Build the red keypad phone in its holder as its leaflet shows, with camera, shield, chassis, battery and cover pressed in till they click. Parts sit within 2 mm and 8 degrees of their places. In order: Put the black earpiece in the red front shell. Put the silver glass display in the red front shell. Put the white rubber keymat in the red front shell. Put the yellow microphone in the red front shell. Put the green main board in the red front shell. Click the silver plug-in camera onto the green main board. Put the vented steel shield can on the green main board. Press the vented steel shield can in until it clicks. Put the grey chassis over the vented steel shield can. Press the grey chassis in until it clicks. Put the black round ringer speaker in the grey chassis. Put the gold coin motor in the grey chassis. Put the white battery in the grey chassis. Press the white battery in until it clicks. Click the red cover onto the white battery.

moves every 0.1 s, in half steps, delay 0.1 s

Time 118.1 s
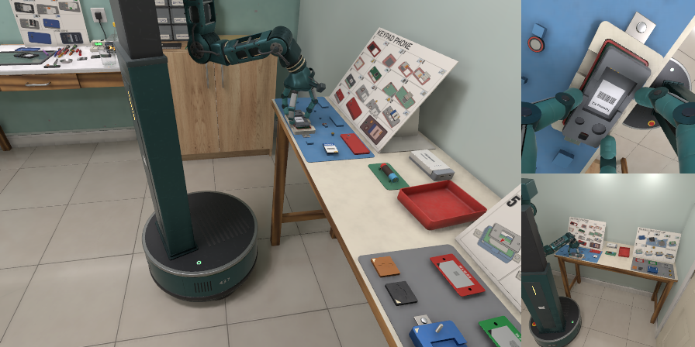C536 R531613488499600500401499484064t500461656i535520656m464521656e455567513

hold
hold
R500500500500502502500
R502500500501504504500
R506502497500502502500
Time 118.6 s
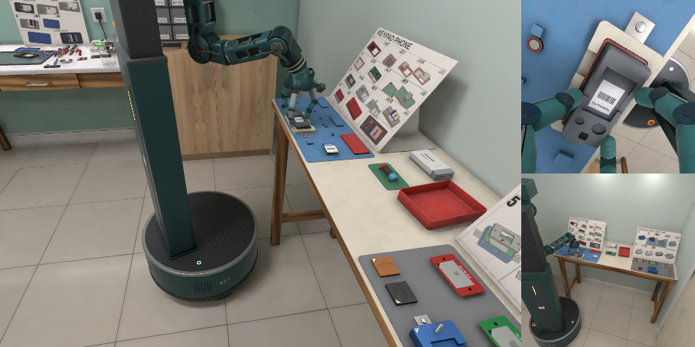C536 R531613488499600500401499484064t500461656i535520656m464521656e455567513

R505504495500498500500
R504504497500496500500
hold
R500500500
hold
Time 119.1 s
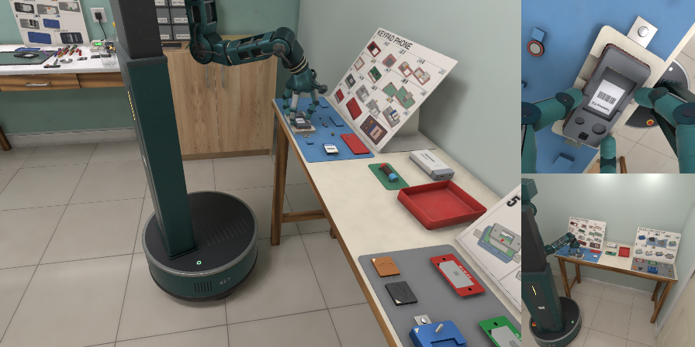C536 R532614488498600500401498484063t500461656i535520656m465520656e457567512

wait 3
R498496500
R496494501
hold
hold
R502502500
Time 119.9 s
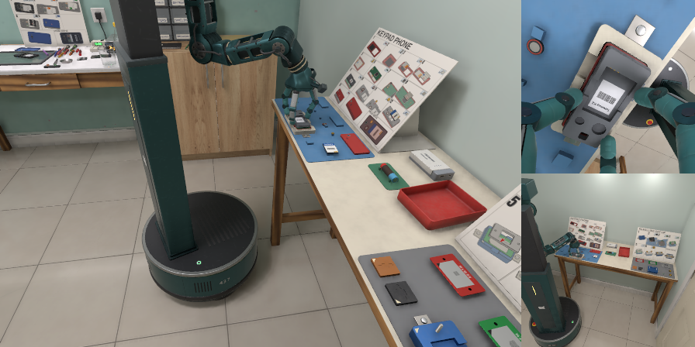C536 R531613488498600500401498484063t500461656i534520656m465520656e457567512

R504504499
hold
R502502502
hold
R500500500
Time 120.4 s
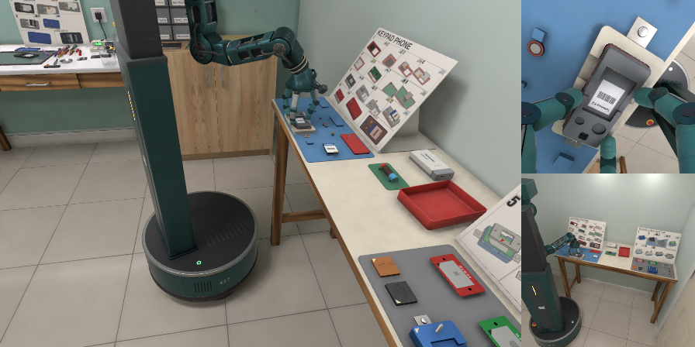C536 R532614488498600500401498484063t500461656i534520656m465520656e457567512

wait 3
R500502500
R500504500
R500506500
hold
R498504500
